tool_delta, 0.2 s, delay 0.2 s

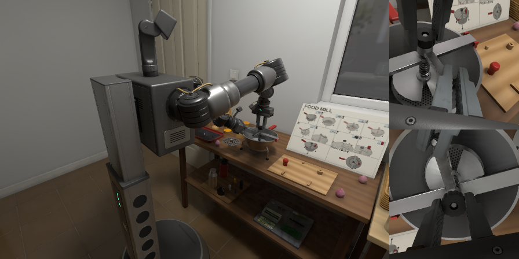R 375 456 1053, 1 100 0, -66 0 75, 28. L 321 466 1003, 91 42 4, 4 0 -100, 6. Base. Camera 623, -1 41 91, 100 2 0

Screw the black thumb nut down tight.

R500500502499501522490 L498500502500500500494 B500500500
